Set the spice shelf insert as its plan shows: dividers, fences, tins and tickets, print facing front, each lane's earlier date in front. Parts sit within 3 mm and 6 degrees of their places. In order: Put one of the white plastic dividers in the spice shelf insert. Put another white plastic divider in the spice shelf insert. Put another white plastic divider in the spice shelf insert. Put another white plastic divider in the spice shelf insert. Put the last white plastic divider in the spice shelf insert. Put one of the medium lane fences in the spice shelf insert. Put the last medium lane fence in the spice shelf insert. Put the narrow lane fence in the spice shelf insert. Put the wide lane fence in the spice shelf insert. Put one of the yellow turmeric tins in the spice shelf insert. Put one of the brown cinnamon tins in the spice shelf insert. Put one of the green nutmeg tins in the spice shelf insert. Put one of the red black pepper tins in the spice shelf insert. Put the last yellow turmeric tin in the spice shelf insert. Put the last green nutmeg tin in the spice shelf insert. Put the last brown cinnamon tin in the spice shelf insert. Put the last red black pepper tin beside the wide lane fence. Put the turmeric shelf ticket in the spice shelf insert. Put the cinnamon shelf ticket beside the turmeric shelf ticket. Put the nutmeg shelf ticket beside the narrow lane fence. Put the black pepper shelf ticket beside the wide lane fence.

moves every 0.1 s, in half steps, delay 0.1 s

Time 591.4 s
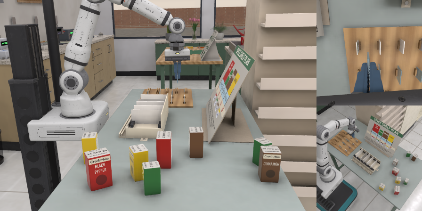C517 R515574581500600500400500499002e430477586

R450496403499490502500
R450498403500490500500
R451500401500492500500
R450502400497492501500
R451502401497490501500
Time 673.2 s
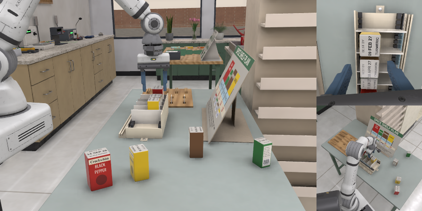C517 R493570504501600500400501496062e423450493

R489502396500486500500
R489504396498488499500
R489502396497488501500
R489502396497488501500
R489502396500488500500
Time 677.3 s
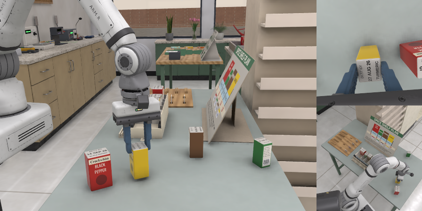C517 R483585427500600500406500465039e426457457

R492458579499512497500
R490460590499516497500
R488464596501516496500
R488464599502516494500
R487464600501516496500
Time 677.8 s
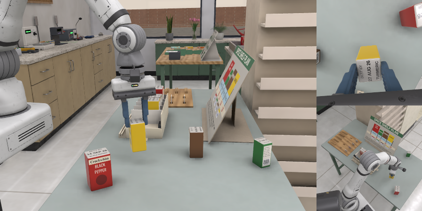C517 R480573452504600499402504479039e416447471

R488466599502516497500
R490466600503516495500
R490464600503516495500
R488464599501518496500
R488464599501518496500
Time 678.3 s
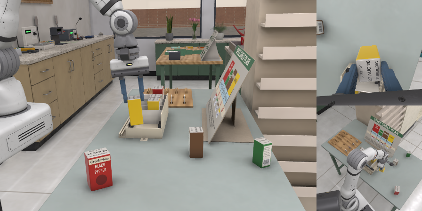C517 R478564479509600498400508495039e405441483

R490468600503516495500
R491472598503516495500
R500488589502514497500
R507504575502512497500
R511516544
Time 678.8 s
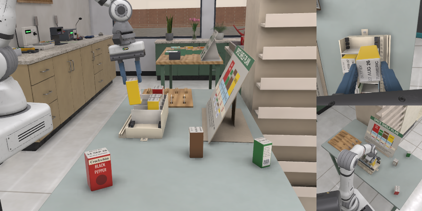C517 R476559502512599498401512508039e400440491

R511518515
R506512502
R503504499
hold
R500498500500502500500
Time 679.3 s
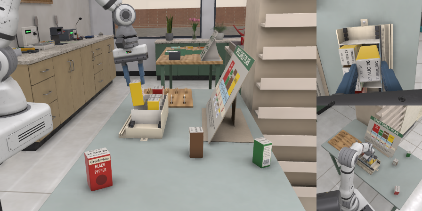C517 R478562506513599498401513510039e403441492

hold
hold
R503508499
R506518499
R507532500
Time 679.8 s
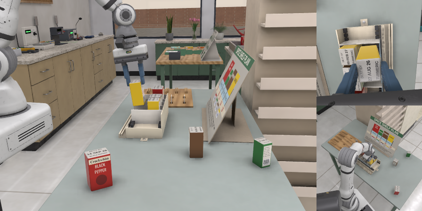C517 R479564506512599498401513511039e405442492

R504542501
R506544499
R506540499
R503532499
R500524500
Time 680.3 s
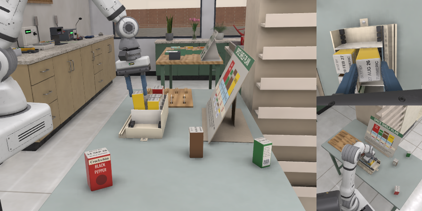C517 R480574506512599498401512511039e413445494

R497520501
R500516500
R500510500
R500502500
hold
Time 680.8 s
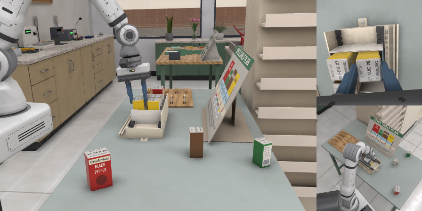C517 R480578506512599498401513511039e416447495

hold
R500502500500500500510
R500502500500500500505
hold
hold
R500496500
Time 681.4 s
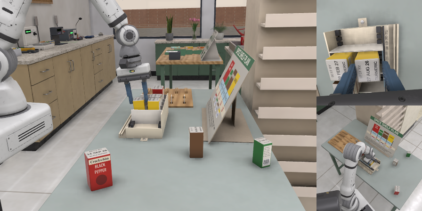C517 R480578506512599498401513511044e416447495

R497490501
R497486501
R500488500
R504492501
R507498500
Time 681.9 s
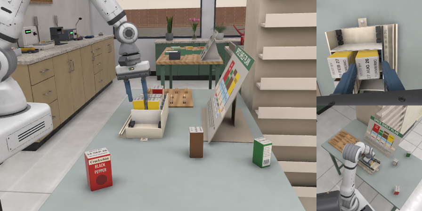C517 R480576506513599498401513511044e414446494

R508500498
R507500497
R506494499
R502482501
R510470492501502498500
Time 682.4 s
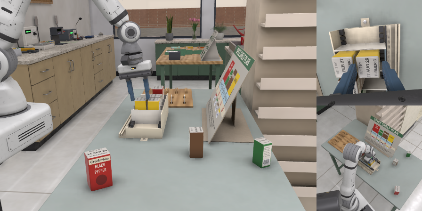C517 R482574506512599498401513511044e414446494

R530460477502510497500
R554468460506518495518
R573484446509526494500
R583500438509528494500
R586508435510530492500
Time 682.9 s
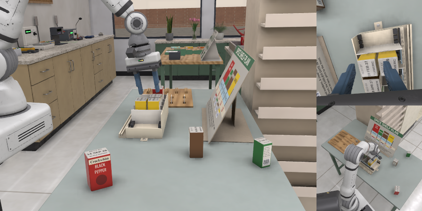C517 R497568494517599502406516529062e418447488

R586510435510530492500
R586512435510530492500
R586512438510530492500
R586512438512530493500
R584512437512528493500
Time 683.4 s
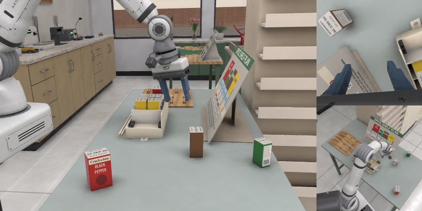C517 R518571479523597505417517553062e433457480

R586512435512528493500
R586512435512530493500
R586512435512530493500
R586512438513528495500
R586512438513528495500
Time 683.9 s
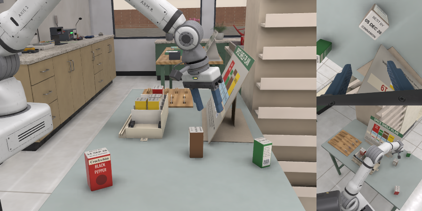C517 R543574459530595510437512577062e446472470

R584512437513528495500
R584512437515528496500
R582514440515526496500
R572518448513524495500
R553518461509518497500
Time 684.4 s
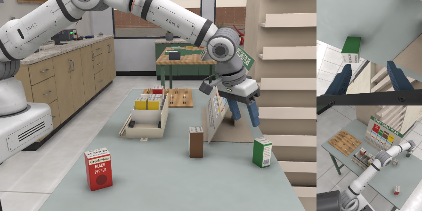C517 R565578443536592514459502591062e458495459

R532518478505510496500
R517514490502504497500
hold
hold
hold
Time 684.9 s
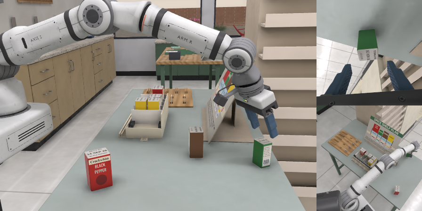C517 R569581439538591515463500593062e461503457

R498504499
R498510499
R497520498
R496528499499500502500
R497532498
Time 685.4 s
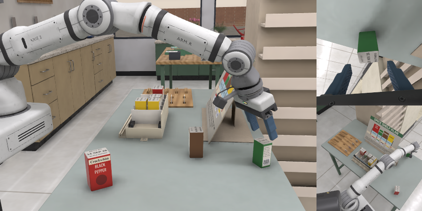C517 R568585439538591515463500593062e461504457

R498530499
R498522499
R500514500
R500506500
hold
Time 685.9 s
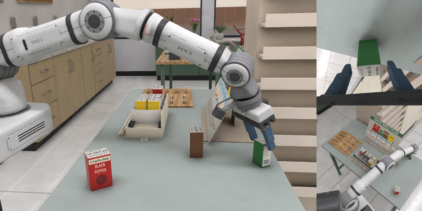C517 R568591439538591515463500593062e462507457

R500498500500500500467
hold
hold
hold
hold
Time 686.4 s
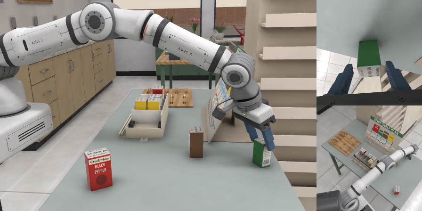C517 R568590439538591515463500593048e462507457

hold
hold
hold
R499498502
R499488502
R499472502
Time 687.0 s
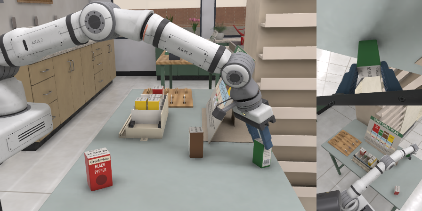C517 R568589439538591515463500593039e462506457

R493446507500498500500
R482426516498494499500
R465418534497488501500
R448424552497482501500
R434436564497478501500
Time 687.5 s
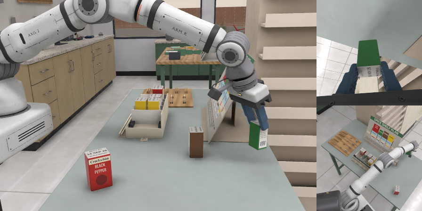C517 R563574444537592516457502590039e455487461

R427450571497476501500
R422462575496474502500
R421472577496472502500
R419478580497470501500
R419484580497472501500
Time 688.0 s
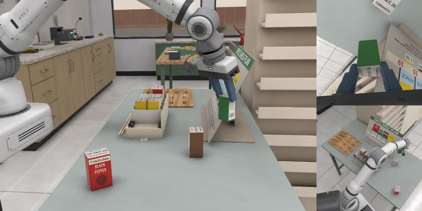C517 R543562464533592521437505578039e440465471

R419486580497472501500
R419486580498472499500
R419484580498472499500
R419486580498472499500
R419486580500472500500
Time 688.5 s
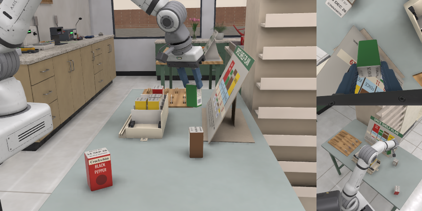C517 R519558488528592527418508557039e425452480

R420486578499472497500
R420484578499472497500
R419486580499470497500
R420488581501470498500
R420490581502472497500
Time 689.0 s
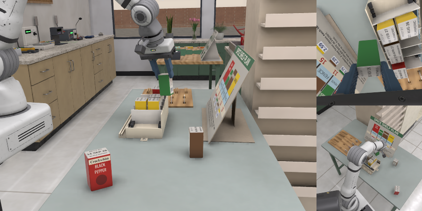C517 R497554510522592533406511533039e410443487

R423498581501472496500
R427510578501472496500
R444530564502478497500
R466546547501484498500
R485546526500490500500
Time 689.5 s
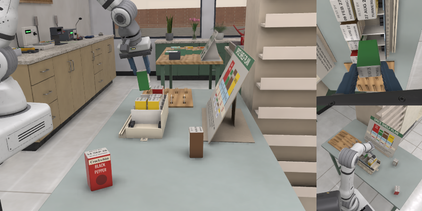C517 R481558527519591538402514514039e404441492

R498534511
R502516501
R501504498501500498500
hold
hold
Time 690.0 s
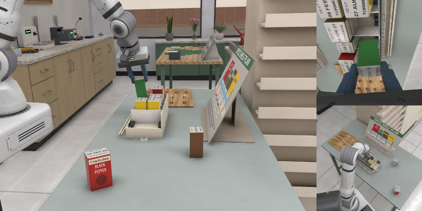C517 R480564529518590539402515510039e408443493

R504506501
R509516501
R509530501
R507540500
R506544499
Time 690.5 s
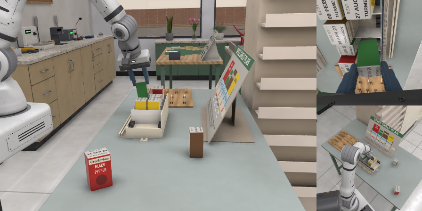C517 R482570530518590539402515510039e413445494

R506540499
R503532499498500499500
R500524500
R498518499
R498516499
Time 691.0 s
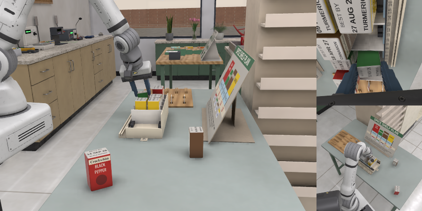C517 R482579529518591538402515510039e420449496

R500510500
hold
hold
R500502500499500502510
R500502500499500502506
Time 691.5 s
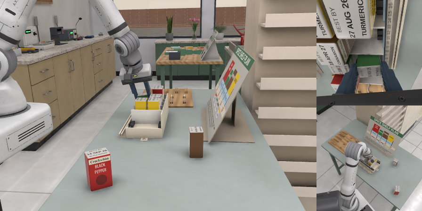C517 R483580529518591538402515510039e420449496

hold
hold
R498498499
R498494499
R499490497
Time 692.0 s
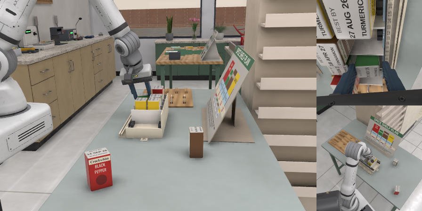C517 R482580529518591538402515510045e420449496

R501492496
R502494497
R506498499
R507498500
R508500498
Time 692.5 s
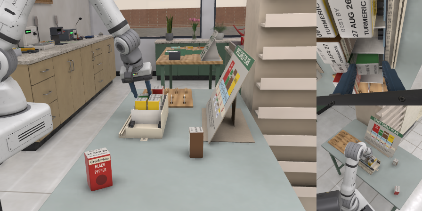C517 R483578529518591538402515510045e420449495

R506494499
R503484499
R505466493
R511448481497500501500
R524446458493500503517
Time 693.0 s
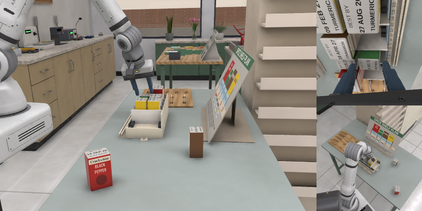C517 R485573527517591538402515510045e416447494

R539462432489498505500
R551482414487498505500
R555498409485498507500
R553508408484498506500
R553516408484498506500
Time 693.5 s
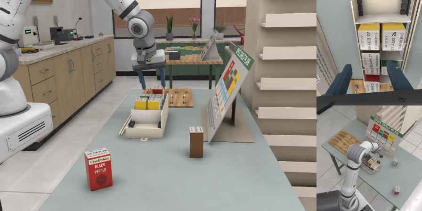C517 R498567505512596526401511507062e421449487

R553518408484498506500
R553518408484498506500
R553518408484498506500
R555520409484498506500
R554520411485498507500
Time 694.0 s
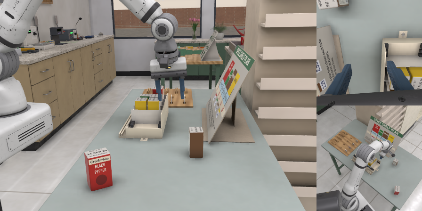C517 R511571482506599514400506504062e434458479

R552518410487498505500
R550518413485498504500
R545520424485498504500
R533522445491500503500
R519522469494500501500
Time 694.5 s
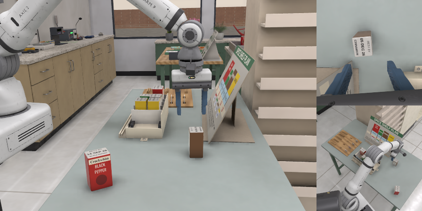C517 R524576459500600502400500502062e445470472

R507514486
R504506498
hold
hold
hold
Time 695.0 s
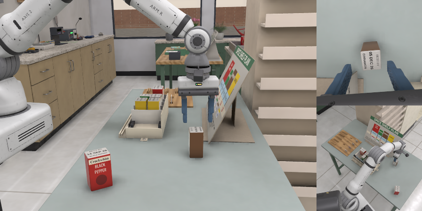C517 R525579456500600500400500502062e447472471

R498504499
R498510499
R496518499499500502500
R494526498
R496532499
R498530499
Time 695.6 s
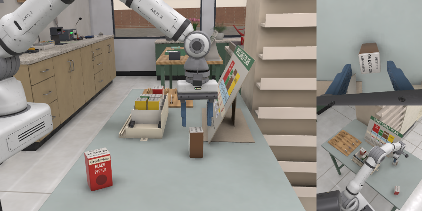C517 R524585456499600500400499502062e448474471

R500522500
R500514500
hold
hold
R500498500500500500467
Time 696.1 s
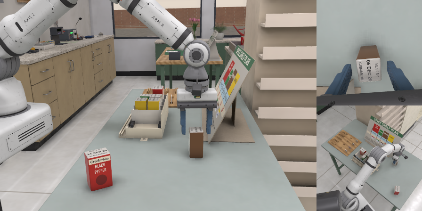C517 R524588456500600500400500502062e450476470

hold
R500500500
hold
hold
hold
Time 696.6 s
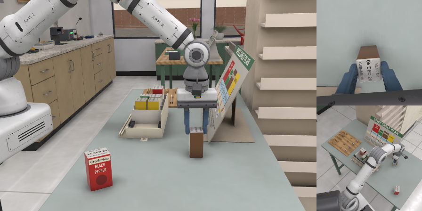C517 R524588456500600500400500502039e450476470

R500498500
R500488500
R499474502
R495450507500492500500
R489430512500484500500
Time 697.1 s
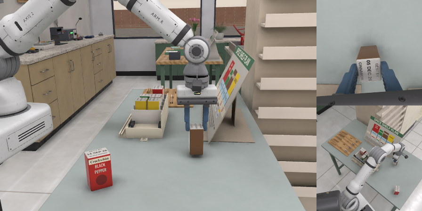C517 R524580457500600500400500498039e447473471

R485428519501474498500
R480440525500466500500
R482454526498462499500
R479462527498462499500
R479468527500464500500
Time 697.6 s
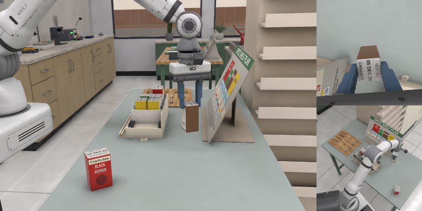C517 R519567464501600499406501466039e438462475

R479472527500464500500
R479476527498462499500
R479476527499462497500
R478478529500462500500
R479480527498462499500
